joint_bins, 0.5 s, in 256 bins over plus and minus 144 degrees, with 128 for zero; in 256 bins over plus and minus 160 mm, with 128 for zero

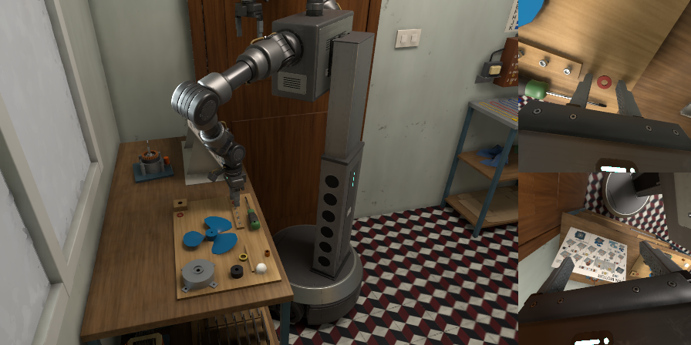R joints 145 -2 -92 109 -61 50 137, 311 45 534, -1 0 -100, -97 24 1, 110. L joints 49 83 -124 128 -20 -41 -20, 137 446 22, 0 0 -100, 79 -61 0, 40. Torso joints 849. Base. Camera -556 1379 842, 45 -73 -52, -85 -52 -2

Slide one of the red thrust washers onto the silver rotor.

128 128 128 128 128 128 128 255 128 128 128 128 128 128 128 45 128 128 128 128
